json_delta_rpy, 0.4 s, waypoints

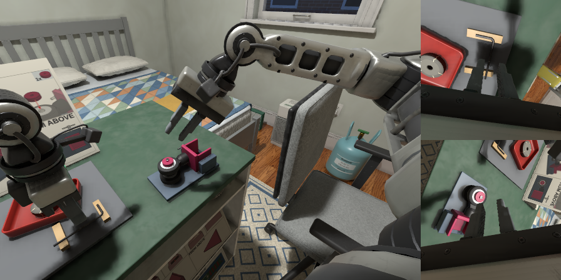R 429 -170 992, 28 54 -80, 42 68 60, 22. L 426 57 890, 0 0 -100, -98 -20 0, 22. Base. Camera 113 -48 1217, 67 -44 -60, -55 -84 0

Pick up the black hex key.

{"right": {"position": {"x": -7.5, "y": -8.5, "z": 17.1}, "rotation": {"roll": 0.1, "pitch": -17.9, "yaw": 16.2}}, "left": {"position": {"x": 1.7, "y": -6.5, "z": -3.8}}, "base": {"forward": 0.2, "left": 0.0, "turn_left": 0.0}}
